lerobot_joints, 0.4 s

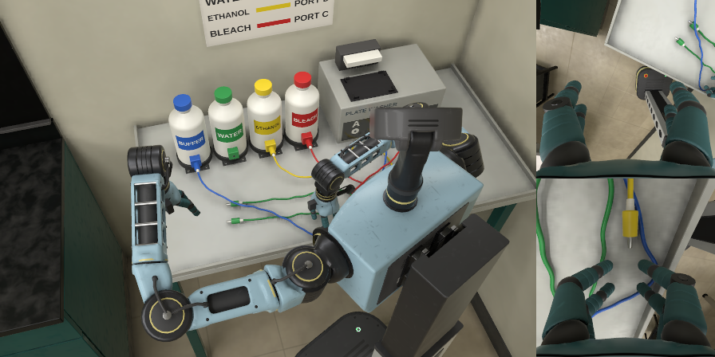R joints 58 32 -91 121 57 -89 -77, 311 -54 25, 0 0 -100, -97 24 0, 32, tips 18 -24 131, 19 24 131, -19 24 131, -19 -24 131. L joints 101 77 -77 108 -80 112 -57, 409 367 316, 0 0 -100, 0 -100 0, 112, tips 19 66 131, 19 -66 131, -19 -66 131, -19 66 131. Torso joints 770. Base. Camera -270 556 1325, 50 -35 -79, -62 -79 -4
{"right_j1.pos": 58.0, "right_j2.pos": 32.1, "right_j3.pos": -90.5, "right_j4.pos": 120.8, "right_j5.pos": 57.5, "right_j6.pos": -88.9, "right_j7.pos": -76.9, "right_grip.pos": 28, "right_thumb_x.pos": 18.3, "right_thumb_y.pos": -24.0, "right_thumb_z.pos": 130.8, "right_index_x.pos": 18.6, "right_index_y.pos": 23.9, "right_index_z.pos": 131.0, "right_middle_x.pos": -18.6, "right_middle_y.pos": 23.9, "right_middle_z.pos": 131.0, "right_ring_x.pos": -18.6, "right_ring_y.pos": -24.0, "right_ring_z.pos": 130.8, "left_j1.pos": 100.7, "left_j2.pos": 76.8, "left_j3.pos": -76.8, "left_j4.pos": 108.0, "left_j5.pos": -80.0, "left_j6.pos": 111.5, "left_j7.pos": -56.7, "left_grip.pos": 100, "left_thumb_x.pos": 18.6, "left_thumb_y.pos": 66.1, "left_thumb_z.pos": 131.0, "left_index_x.pos": 18.6, "left_index_y.pos": -66.1, "left_index_z.pos": 131.0, "left_middle_x.pos": -18.6, "left_middle_y.pos": -66.1, "left_middle_z.pos": 131.0, "left_ring_x.pos": -18.6, "left_ring_y.pos": 66.1, "left_ring_z.pos": 131.0, "t1.pos": 770.3, "forward.pos": 0.0, "left.pos": 0.0, "turn_left.pos": 0.0}

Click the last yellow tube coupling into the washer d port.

{"right_j1.pos": 56.6, "right_j2.pos": 36.1, "right_j3.pos": -92.1, "right_j4.pos": 123.5, "right_j5.pos": 55.0, "right_j6.pos": -87.0, "right_j7.pos": -77.1, "right_grip.pos": 29, "right_thumb_x.pos": 18.2, "right_thumb_y.pos": -24.3, "right_thumb_z.pos": 130.7, "right_index_x.pos": 18.6, "right_index_y.pos": 24.3, "right_index_z.pos": 130.6, "right_middle_x.pos": -18.6, "right_middle_y.pos": 24.1, "right_middle_z.pos": 131.0, "right_ring_x.pos": -18.6, "right_ring_y.pos": -24.5, "right_ring_z.pos": 130.6, "left_j1.pos": 100.7, "left_j2.pos": 76.8, "left_j3.pos": -76.8, "left_j4.pos": 108.0, "left_j5.pos": -79.9, "left_j6.pos": 111.6, "left_j7.pos": -56.6, "left_grip.pos": 100, "left_thumb_x.pos": 18.6, "left_thumb_y.pos": 66.1, "left_thumb_z.pos": 131.0, "left_index_x.pos": 18.6, "left_index_y.pos": -66.1, "left_index_z.pos": 131.0, "left_middle_x.pos": -18.6, "left_middle_y.pos": -66.1, "left_middle_z.pos": 131.0, "left_ring_x.pos": -18.6, "left_ring_y.pos": 66.1, "left_ring_z.pos": 131.0, "t1.pos": 770.3, "forward.pos": 0.0, "left.pos": 0.0, "turn_left.pos": 0.0}
